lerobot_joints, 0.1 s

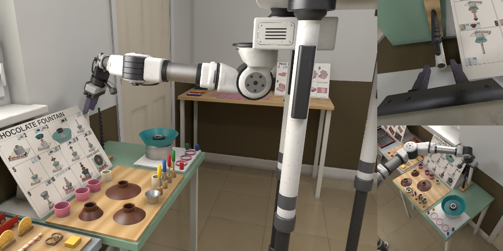R joints -12 95 96 62 103 74 122, 951 -200 240, 41 4 -91, -9 100 0, 48. Torso joints 674. Base. Camera 176 947 562, 26 -92 -29, -96 -27 0
{"j1.pos": -12.2, "j2.pos": 95.2, "j3.pos": 95.6, "j4.pos": 62.0, "j5.pos": 103.3, "j6.pos": 73.7, "j7.pos": 122.3, "grip.pos": 44, "t1.pos": 673.6, "forward.pos": 0.0, "left.pos": 0.0, "turn_left.pos": 0.0}

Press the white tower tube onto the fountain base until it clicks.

{"j1.pos": -11.3, "j2.pos": 93.6, "j3.pos": 96.5, "j4.pos": 59.6, "j5.pos": 104.1, "j6.pos": 71.9, "j7.pos": 123.2, "grip.pos": 43, "t1.pos": 673.6, "forward.pos": 0.0, "left.pos": 0.0, "turn_left.pos": 0.0}
